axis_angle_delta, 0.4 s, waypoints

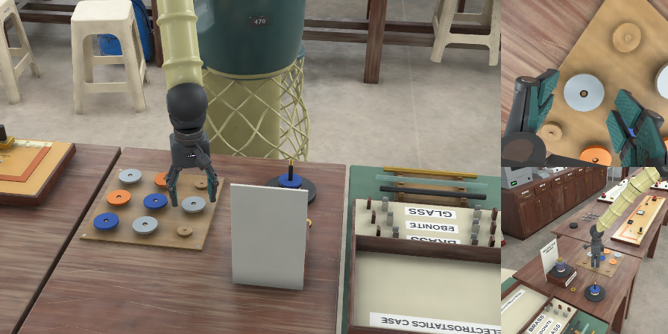R 779 -272 53, 0 0 -100, 0 -100 0, 72. Base. Camera 1991 -374 935, -82 16 -56, 19 98 0

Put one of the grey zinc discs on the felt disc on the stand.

position: 0.0 0.0 -1.6
base: 0.0 0.0 0.0
